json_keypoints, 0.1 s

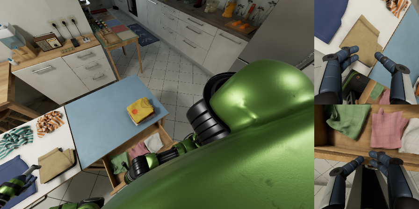R 167 80 831, 19 -2 -98, 26 -96 7, 12, tips 0 -15 145, 12 14 146, -12 14 146. L 441 491 967, 53 -3 -85, 48 -82 32, 37, tips 0 28 145, 12 -26 147, -12 -26 146. Base. Camera 88 -38 1620, 43 -31 -85, -58 -82 0
{"right": {"points": [143.9, 82.6, 948.7, 162.6, 95.6, 829.9, 170.9, 65.2, 832.1], "thumb": [0.0, -14.9, 145.1], "index": [11.5, 13.6, 146.5], "middle": [-11.5, 13.8, 146.3]}, "left": {"points": [377.5, 493.8, 1068.8, 454.5, 467.5, 976.2, 427.6, 513.9, 957.9], "thumb": [0.0, 27.6, 145.4], "index": [11.5, -26.3, 146.6], "middle": [-11.5, -26.1, 146.4]}, "base": [0.0, 0.0, 0.000]}

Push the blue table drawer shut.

{"right": {"points": [111.9, 103.2, 947.4, 134.6, 115.6, 829.1, 145.5, 86.0, 832.4], "thumb": [0.0, -14.3, 145.2], "index": [11.5, 13.4, 146.7], "middle": [-11.5, 14.0, 146.3]}, "left": {"points": [377.5, 494.1, 1068.7, 454.5, 467.7, 976.0, 427.6, 514.0, 957.8], "thumb": [0.0, 26.9, 145.4], "index": [11.5, -25.7, 146.7], "middle": [-11.5, -25.7, 146.7]}, "base": [0.0, 0.1, 0.000]}
